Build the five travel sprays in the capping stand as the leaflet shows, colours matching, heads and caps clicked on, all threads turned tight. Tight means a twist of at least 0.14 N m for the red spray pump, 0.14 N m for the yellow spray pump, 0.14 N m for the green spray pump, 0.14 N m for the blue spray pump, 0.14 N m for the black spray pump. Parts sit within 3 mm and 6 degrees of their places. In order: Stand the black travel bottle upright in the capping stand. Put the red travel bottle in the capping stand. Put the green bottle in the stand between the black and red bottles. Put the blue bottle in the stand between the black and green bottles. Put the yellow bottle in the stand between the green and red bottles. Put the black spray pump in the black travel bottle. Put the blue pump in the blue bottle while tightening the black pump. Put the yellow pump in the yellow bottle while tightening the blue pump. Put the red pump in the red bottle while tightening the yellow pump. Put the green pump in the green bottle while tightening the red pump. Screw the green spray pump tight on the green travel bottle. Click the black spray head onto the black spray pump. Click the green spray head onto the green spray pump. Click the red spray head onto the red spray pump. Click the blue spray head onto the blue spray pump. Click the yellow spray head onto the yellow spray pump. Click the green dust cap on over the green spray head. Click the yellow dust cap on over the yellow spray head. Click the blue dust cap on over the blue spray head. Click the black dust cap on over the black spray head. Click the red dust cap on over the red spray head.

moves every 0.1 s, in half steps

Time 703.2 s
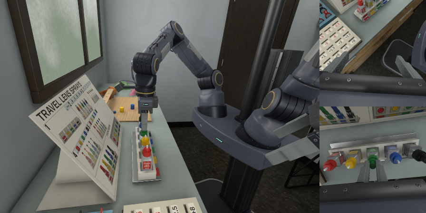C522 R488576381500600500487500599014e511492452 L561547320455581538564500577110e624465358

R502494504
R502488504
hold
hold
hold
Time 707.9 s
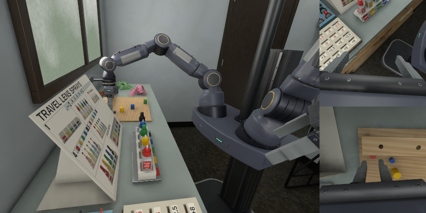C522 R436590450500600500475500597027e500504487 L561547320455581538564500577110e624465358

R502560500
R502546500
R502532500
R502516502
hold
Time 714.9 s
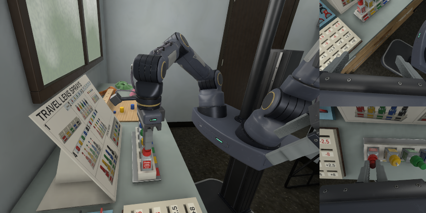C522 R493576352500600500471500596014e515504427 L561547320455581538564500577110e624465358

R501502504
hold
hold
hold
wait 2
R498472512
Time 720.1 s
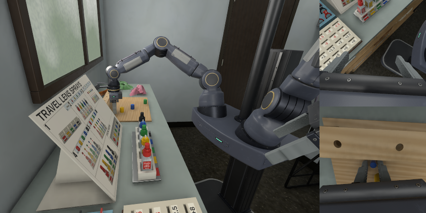C522 R438601465500600499473501596016e501506496 L560547320455581538564500577110e624465358

hold
hold
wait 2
R502468500
R504436498
R514414482500500502500e524460499
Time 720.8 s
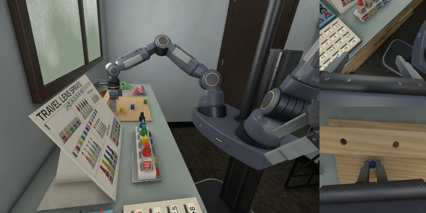C522 R438594465500600499473501596014e503503496 L560547320455581538564500577110e624465358

R531414460e527456493
R553426427e528452480
R570444400
R578456387502498500500
R580456385
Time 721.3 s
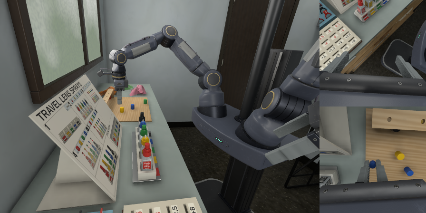C522 R451578445499600500472500596014e510491490 L560547320455581538564500577110e624465358

R580456387500498498500
R581458389
R582456385e510482454
R580456387e508488453
R577460391
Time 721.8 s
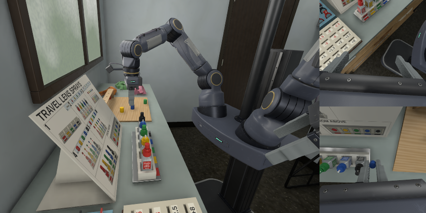C522 R472566416500600500472500596014e514485478 L560547320455581538564500577110e624465358

R574466398498498500500
R560488416
R545514438
R524532467
R512536486
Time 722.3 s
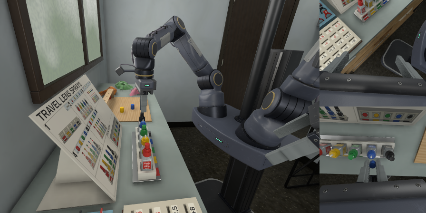C522 R485566396499600500471500596014e514485466 L561547320455581538564500577110e624465358

R504524499
R502510502
hold
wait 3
R501498504
hold
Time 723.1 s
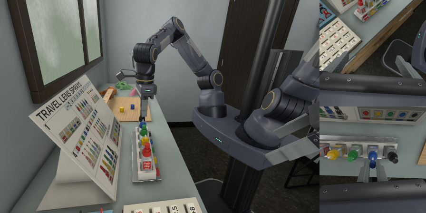C522 R486569396499600500471500596014e514485465 L561547320455581538564500577110e624465358

hold
hold
R500514500
R500528500502500500500
R500532502
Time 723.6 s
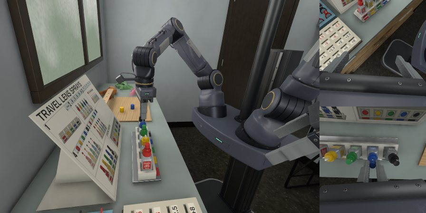C522 R486573395500600501471499596014e513486464 L561547320455581538564500577110e624465358

R502526502
R502522502
R502524502e486514500
R502522504500500498500e488514500
hold
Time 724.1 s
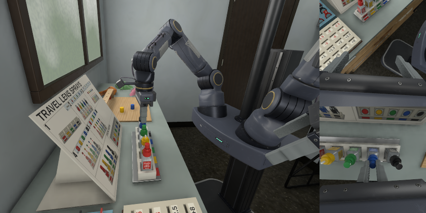C522 R486576395500600500471500596014e511488463 L561547320455581538564500577110e624465358

R502514504
hold
hold
R502508504
R502500504
R502494502
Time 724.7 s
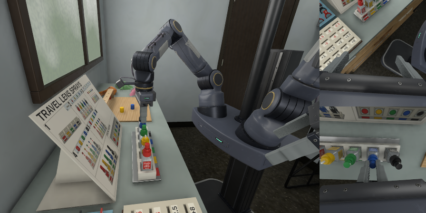C522 R486576395500600500471500596014e511488464 L560547320455581538564500577110e624466358

R502488502
hold
R500494502
R500498502
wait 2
R500502502
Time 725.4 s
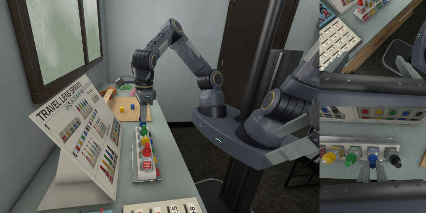C522 R486575395500600500471500596014e512488464 L561547320455581538564500577110e624466358

R500506502500500500513
hold
R502502502
hold
hold
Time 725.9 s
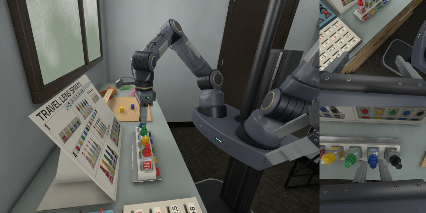C522 R486576395500600500471500596027e511488463 L561547320455581538564500577110e624466358

hold
R496474513500510498500
R489450526501524494500
R476454551500550488500
R465472571502574482500
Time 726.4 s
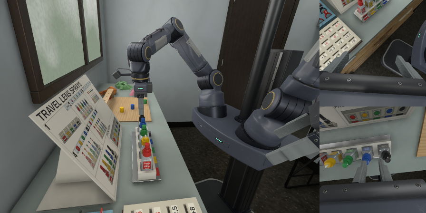C522 R482568402506600500496500600027e513486467 L561547320455581538564500577110e624466358

R454488584499586480500
R456496582495586478500e497502555
R454498582491588479500e500502561
R454498580488588481500e506500560
R452498579486588484500e512496559
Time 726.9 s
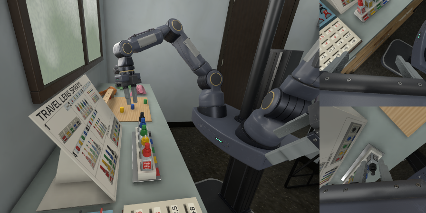C522 R470567423519597482568500573027e514485481 L560547320455581538564500577110e624465358

R451496577484586486500e517494556
R447496577483588490500e523492556
R447498577481586492500
R444496580479588497500
R443496578478586499500
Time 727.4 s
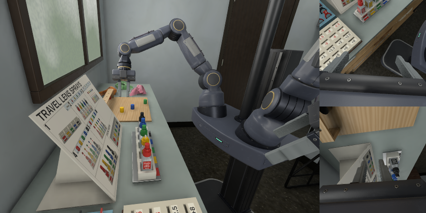C522 R455567443501590457600500503027e520483495 L560547320455581538564500577110e624465358

R442496580478586503500
R438496584479588507500
R438496584481586510500
R440498584481586512500
R442512584484588514500
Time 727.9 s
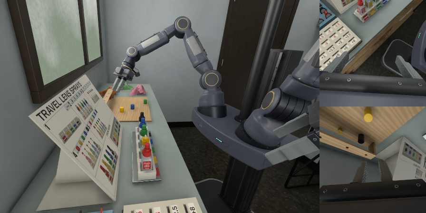C522 R439566464459580456573500431027e529479502 L560547320455581538564500577110e624465358

R446526581486588518500
R456546568490580519500
R466560553494566517500
R478566537496548513500
R489562522499528506500
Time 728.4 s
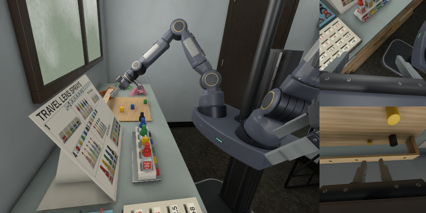C522 R429580479430570484522500402027e524482502 L560547320455581538564500577110e624465358

R499554508501512504500
R502542500500504502500
R502524500
hold
hold
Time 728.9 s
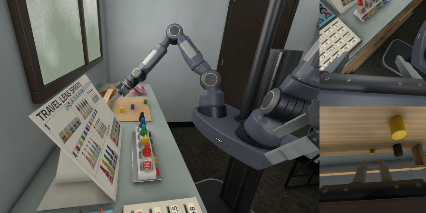C522 R429588480429570487518500402027e519488505 L560547320455581538564500577110e624465358

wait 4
R502500500
hold
hold
hold
R488516498
R471532496
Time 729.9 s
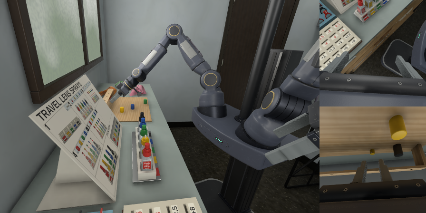C522 R428589479429570487518500402027e518489505 L561547320455581538564500577110e624465358

R463542495
R463540495
R471530496
R479518497
R492508497
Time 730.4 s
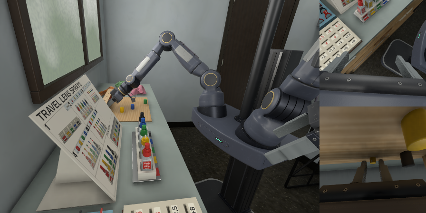C522 R419598478430570487518500402027e509498504 L560547320455581538564500577110e624465358

hold
hold
R502498500500500500480
hold
hold
hold
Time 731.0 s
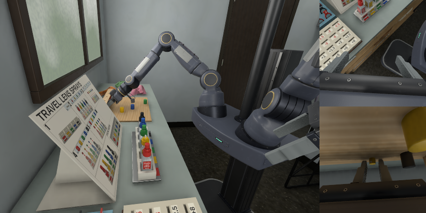C522 R419599478429570487518500402019e509499504 L560547320455581538564500577110e624465358

hold
hold
hold
hold
R523478505
R543456507500498500500
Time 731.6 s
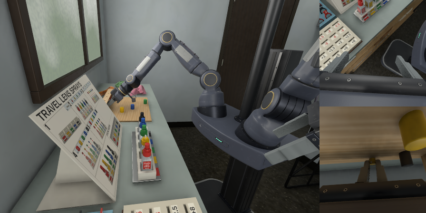C522 R422596478429570487519500402014e510498505 L560547320455581538564500577110e624465358

R562440492500492500500
R571440469500484500500
R570448429500470500500
R567458393500456500500
R566466373500450500500
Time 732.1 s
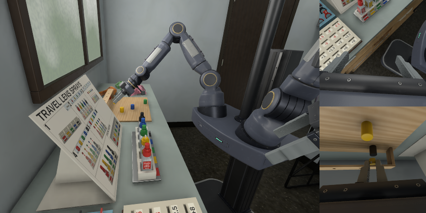C522 R439583462435570470542501409014e523486507 L560547320455581538564500577110e624465358

R568464366500448500500
R566464371500448500500
R568466370498448498500
R570466370498448498500e496496484
R570464370500448500500e490498481
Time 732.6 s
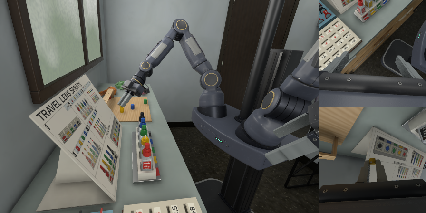C522 R456575428455570444578500437014e525482503 L560547320455581538564500577110e624465358

R569464374500448500500e485500474
R571464374500448500500e480502466
R569466376498450500500
R571466376498450500500
R571464376500448500500
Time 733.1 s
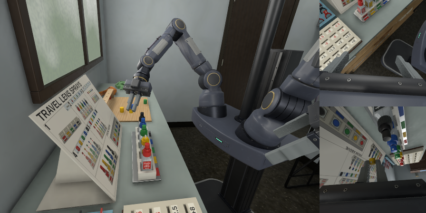C522 R474566396484570430598500478014e520483494 L560547320455581538564500577110e624465358

R569464380500450500500
R568466385500450498500e458524441
R563474395498454498500
R550496417498464500500
R535520441498476500500
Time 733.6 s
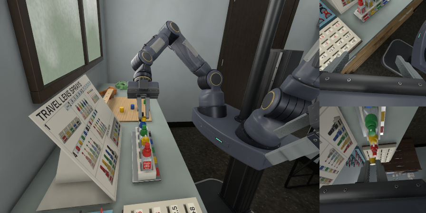C522 R489561369512570430599500517014e510489478 L560547320455581538564500577110e624465358

R520534469500486500500
R511536489
R504522498
hold
hold
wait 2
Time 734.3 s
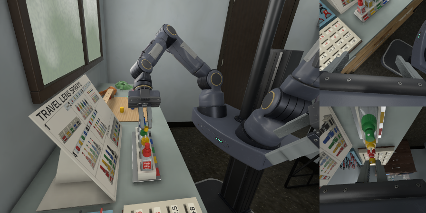C522 R491567366515570430598500521014e506493474 L561547320455581538564500577110e624465358

hold
R501498504
hold
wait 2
R500514500498500500500
R500528498
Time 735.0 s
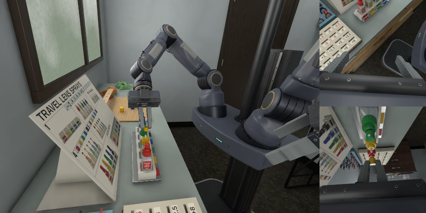C522 R491568366515570430598500521014e506494474 L561547320455581538564500577110e624465358

R500532500
R500528500
R502524502
R502528502
R502526502
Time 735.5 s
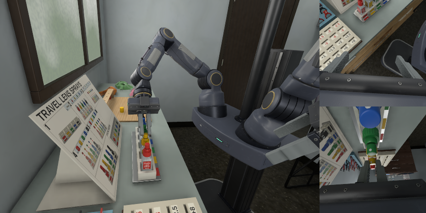C522 R491574365515568429598500521014e503497473 L561547320455581538564500577110e624465358

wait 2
R502518502
hold
R502510502
R502502504
R502496502
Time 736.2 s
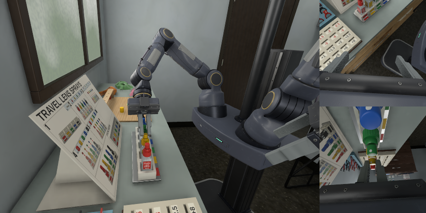C522 R491574365515569429598500521013e503497473 L561547320455581538564500577110e624465358

R502490502
R502490502 L502498502
hold
hold
hold
R500502502
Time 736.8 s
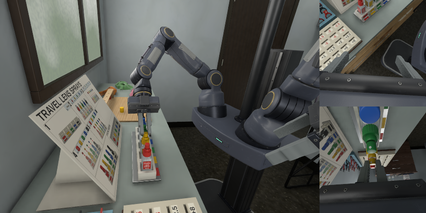C522 R491573365515569430598500521013e504496473 L560547320455581538564500577110e624465358

R500506502500500500513
hold
hold
hold
R502500502
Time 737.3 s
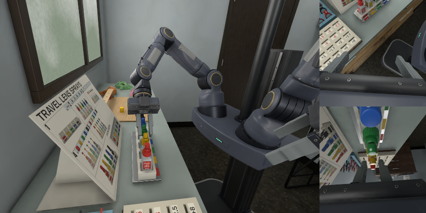C522 R491574365515569430598500521026e504496473 L560547320455581538564500577110e624465358

hold
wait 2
R502472512500498502500e508490513
R500446530504492501509e519476526
R499440571511482505500e528468545
R497456607517472506500
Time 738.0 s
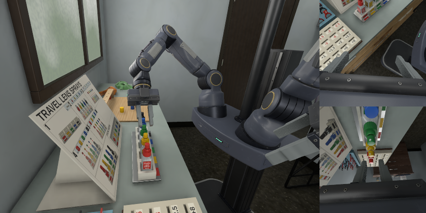C522 R490566372518572433596501527026e507492478 L561547320455581538564500577110e624465358

R495476636521466507500
R494494644521462507500
R495504648521462509500
R493504650520462512500e529486555
R493504652520462512500e533486552
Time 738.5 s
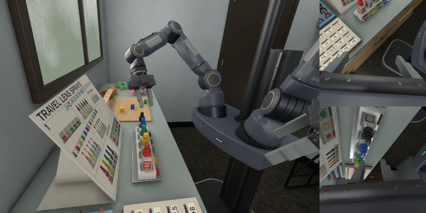C522 R488563408529584454583501556035e516486493 L560547320455581538564500577110e624465358

R491504652520462514500e536486546
R491504652518460516500
R489502651518460516500
R489502649516462516500
R488504647514464518500
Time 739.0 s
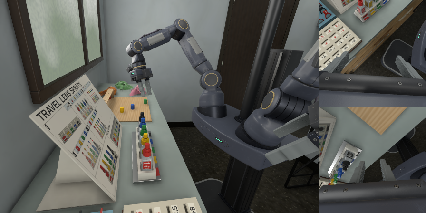C522 R485564446528593478560501580035e527481503 L560547320455581538564500577110e624466358

R489502651514462518500
R488502647512462519500
R486502647511462521500e553482521
R486502643509464521500
R486506645509462521500
